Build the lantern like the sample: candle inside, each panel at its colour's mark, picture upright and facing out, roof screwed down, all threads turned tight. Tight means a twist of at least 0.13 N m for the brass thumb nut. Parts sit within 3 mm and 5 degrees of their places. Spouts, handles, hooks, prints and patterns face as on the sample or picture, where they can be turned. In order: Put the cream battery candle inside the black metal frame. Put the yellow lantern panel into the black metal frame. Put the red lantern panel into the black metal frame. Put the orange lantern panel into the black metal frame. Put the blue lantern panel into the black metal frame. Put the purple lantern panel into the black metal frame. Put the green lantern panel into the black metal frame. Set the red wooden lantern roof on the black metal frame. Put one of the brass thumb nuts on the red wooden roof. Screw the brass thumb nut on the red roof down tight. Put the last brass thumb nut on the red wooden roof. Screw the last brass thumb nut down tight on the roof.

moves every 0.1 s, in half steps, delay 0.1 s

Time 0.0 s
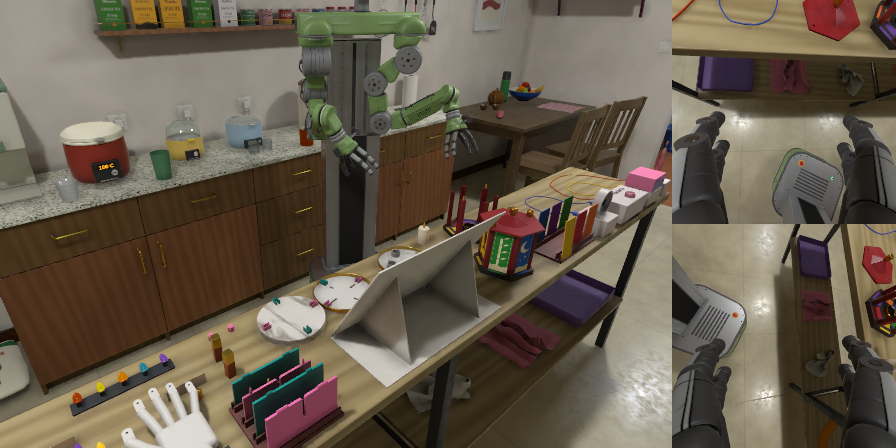C528 R524645639555584505557468424126t518426647i518574647m482574647r482426647e480622706 L635645692524587458420493440126t518574647i518426647m482426647r482574647e551621733

hold
R499494502 L500494500
R499480502e500482500 L500480500e500482500
R500464500e500466500 L499464502e500466500
R500452500e500454497 L499450502e501456498
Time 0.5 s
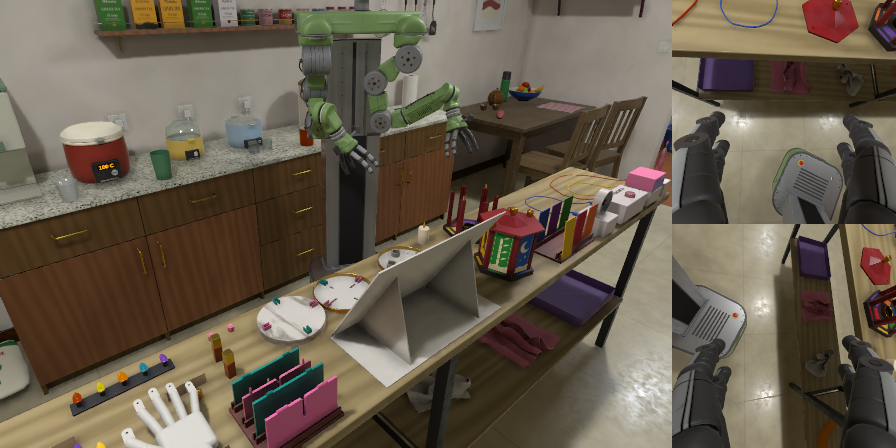C528 R524640639555584505557468424126t518426647i518574647m482574647r482426647e480618706 L635641692524587458420493440126t518574647i518426647m482426647r482574647e551618733

R500448503e500454497 L500448503e503454500
R500450503e500454500 L502452501e501452498
R499454502e500454500 L499456502e500454500
R500462500e500456503 L499462502e497458500
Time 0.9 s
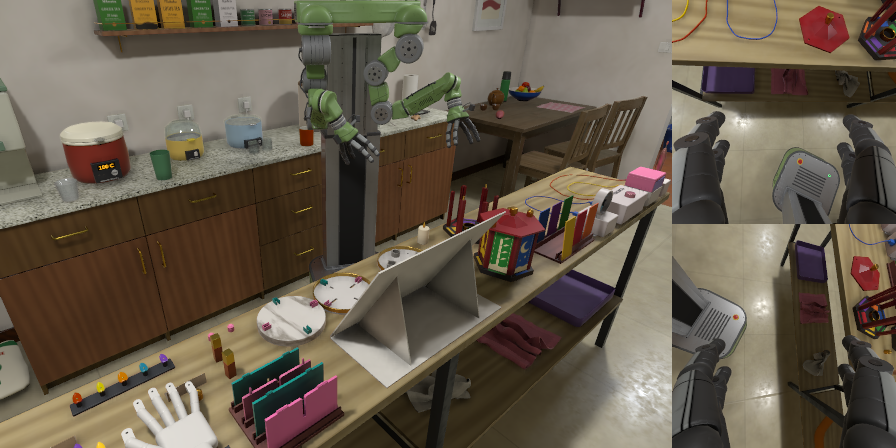C528 R524630639555584505557468424126t518426647i518574647m482574647r482426647e480608706 L635630692524587458420493440126t518574647i518426647m482426647r482574647e551608733

R500476500e499468504 L500476500e496468502
hold
R499500502
hold
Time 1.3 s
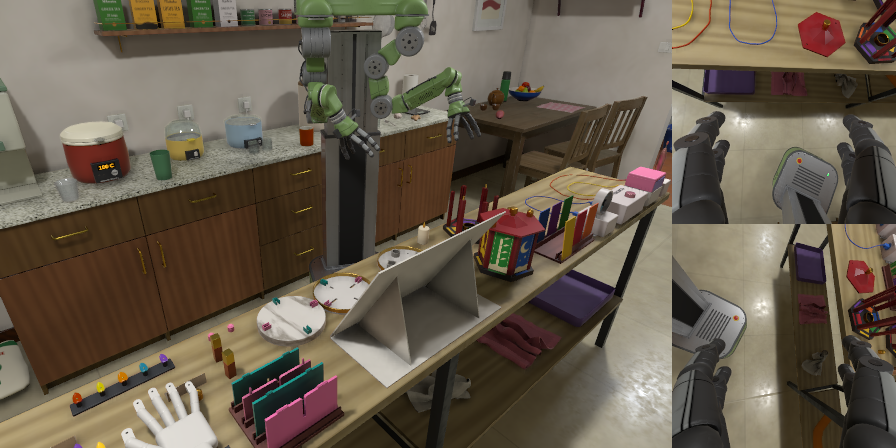C528 R524627639555584505557468424126t518426647i518574647m482574647r482426647e480604706 L635628692524587458420493440126t518574647i518426647m482426647r482574647e551604733

hold
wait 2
R495502496496500502500
R487506487493500505500
R478512476489500509500
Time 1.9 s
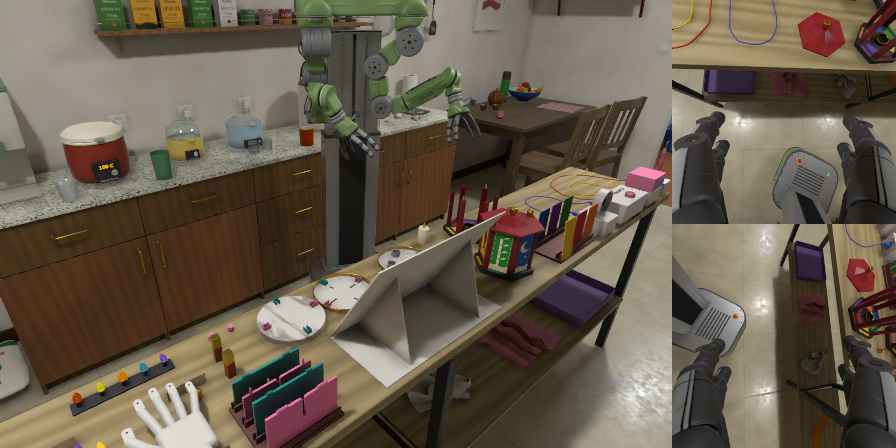C528 R523628638553585503557467425126t518426647i518574647m482574647r482426647e480605706 L635627692524587458420493440126t518574647i518426647m482426647r482574647e551604733

R467516465484498513500
R456520453477496518500
R444524445474496522500
R432524438471496528500
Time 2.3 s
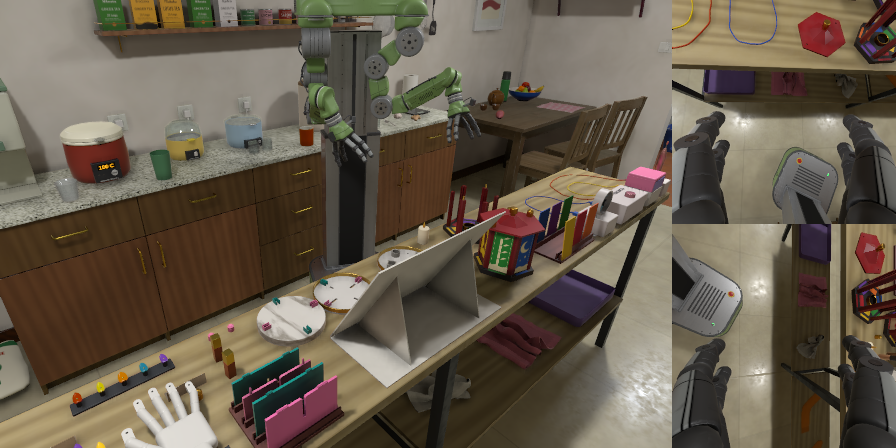C528 R515632630545589494562464430126t518426647i518574647m482574647r482426647e480605705 L635627692524587458420493440126t518574647i518426647m482426647r482574647e551604733

R417524431469496534500
R402520426467496540500
R390516426467496546500
R378510427469496550500e498502490
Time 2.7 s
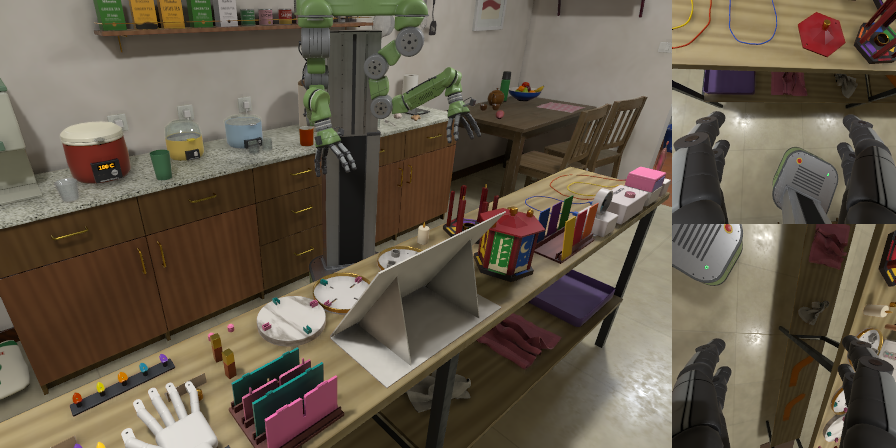C528 R493637612518594472575468441126t518426647i518574647m482574647r482426647e480607701 L635627692524587458420493440126t518574647i518426647m482426647r482574647e551604733

R367502428469496552500e496500492
R358494433470498555500e497502495
R354488444473502558500e497506497
R354482456474506556500e496506502
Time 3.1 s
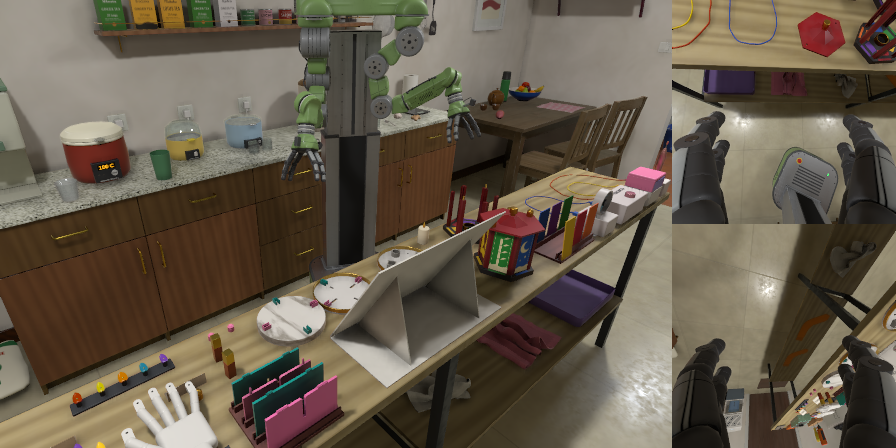C528 R463637598484587454584488448126t518426647i518574647m482574647r482426647e479607699 L635627692524587458420493440126t518574647i518426647m482426647r482574647e551604733

R355478468474508554500e496508507
R362476478473512548500e498508514
R370476490471516544500e500510518
R382476501468516538500e502512525 Le500500500
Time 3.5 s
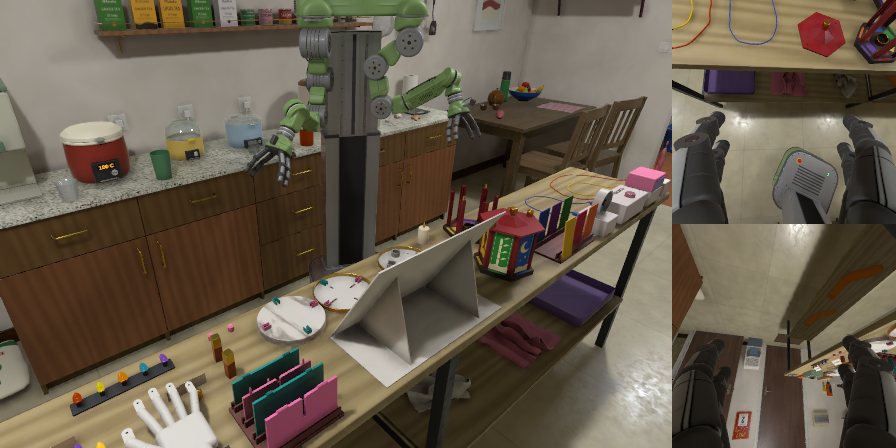C528 R436632592457570443582505443126t518426647i518574647m482574647r482426647e478608700 L635627692524587458420493440126t518574647i518426647m482426647r482574647e551604733

R394480511466516531500e504512529 L500500503e500498500
R405478517463514526500e507510532 Le500496500
R417478525460512524500e512508533
R432480529459506521500
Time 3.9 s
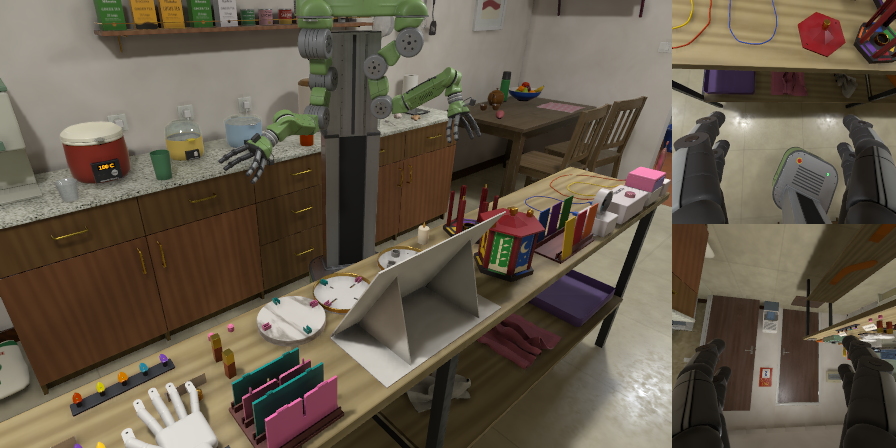C528 R412627594437540434574505433126t518426647i518574647m482574647r482426647e480610707 L634627692524587458420493440126t518574647i518426647m482426647r482574647e551604733

R447480532459502518500e519506534
R459476534461496519500e518502531
R472470531464490522500e521502525
R483460527470486527500e519504518
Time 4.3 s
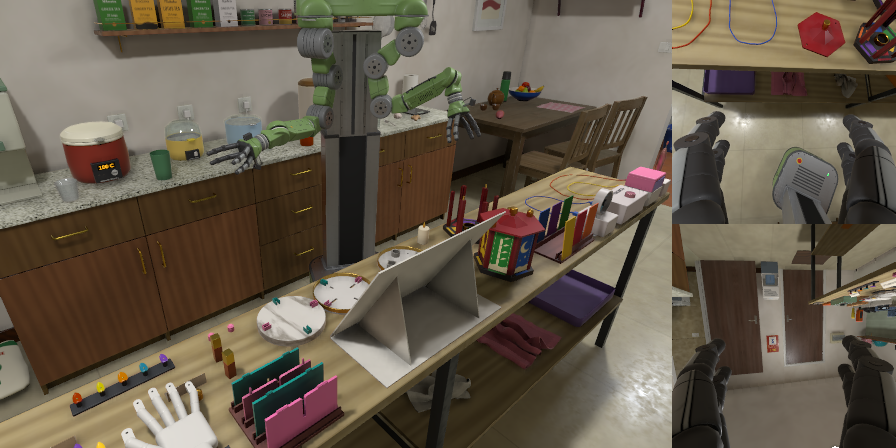C528 R403622599434516426575498433126t518426647i518574647m482574647r482426647e482611712 L634627692524587458420493440126t518574647i518426647m482426647r482574647e551604733

R492446519475480536500
R501434511482476547500
R509420502491476560500
R516412493500476575500
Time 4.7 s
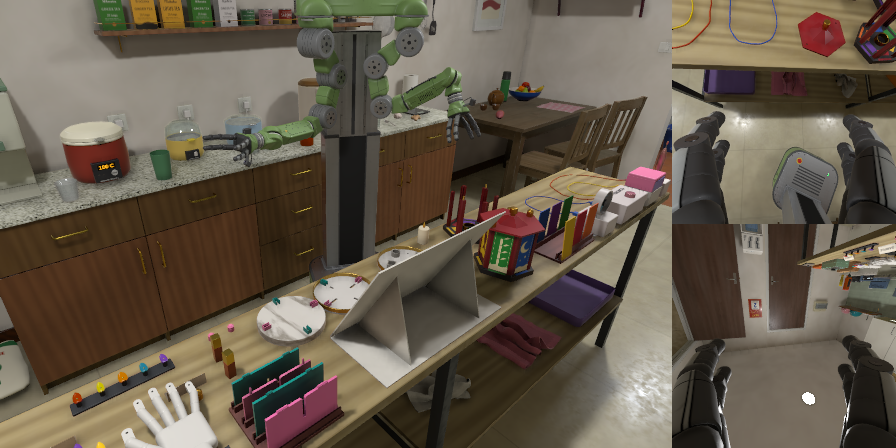C528 R403607602449483416583516447126t518426647i518574647m482574647r482426647e485611713 L635627692524587458420493440126t518574647i518426647m482426647r482574647e551604733

R522408487507478589500
R526416485515480598500
R527428483521482606500e464492465
R527446486523484610500e459484465
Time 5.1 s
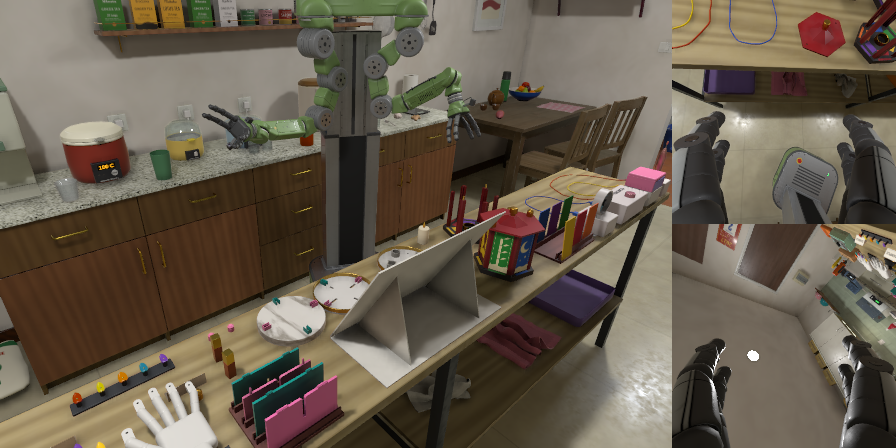C528 R409589598481467407558572463126t518426647i518574647m482574647r482426647e480611707 L634627692524587458420493440126t518574647i518426647m482426647r482574647e551604733

R525464492524486609500e456480468 Le503506500
R518486500525486607500e455482473
R509504508529486602500
R499518517530486595500
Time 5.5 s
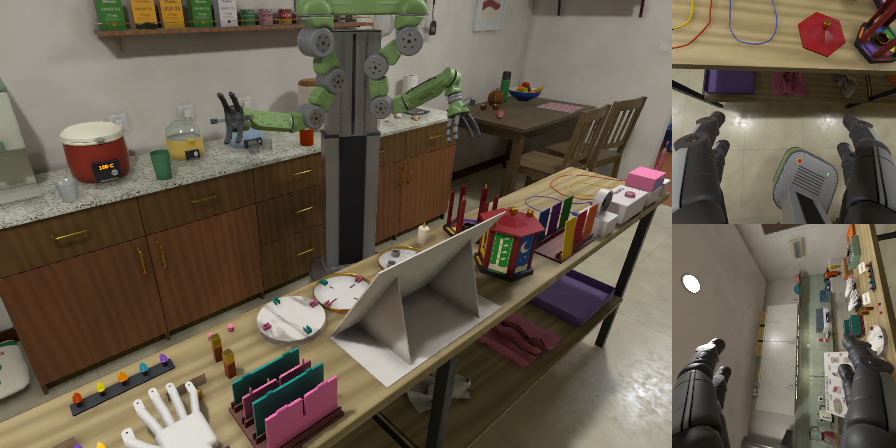C528 R413586598511483402491598482126t518426647i518574647m482574647r482426647e471607701 L634627692524587458420493440126t518574647i518426647m482426647r482574647e551604733

R487528525532486589500
R477534533533484582500
R471538541534484575500
R466540550533484569500
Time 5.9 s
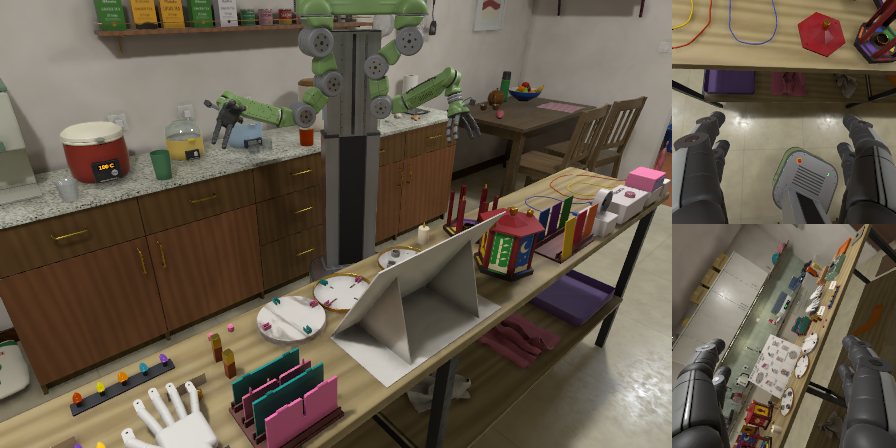C528 R409594604522516404436577499126t518426647i518574647m482574647r482426647e462604698 L634627692524587458420493440126t518574647i518426647m482426647r482574647e551604733

R462538555534484562500
R460534558533486554500
R458528559533486548500
R461526559531486541500
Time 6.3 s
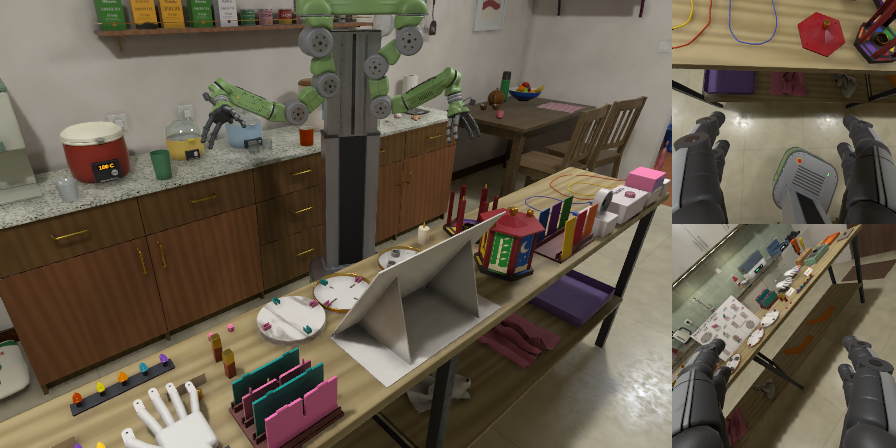C528 R401602615519543412413548505126t518426647i518574647m482574647r482426647e457602697 L634627692524587458420493440126t518574647i518426647m482426647r482574647e551604733

R464520556527488536500
R469516552525490529500
R474510546522492524500
R478508539517492520500
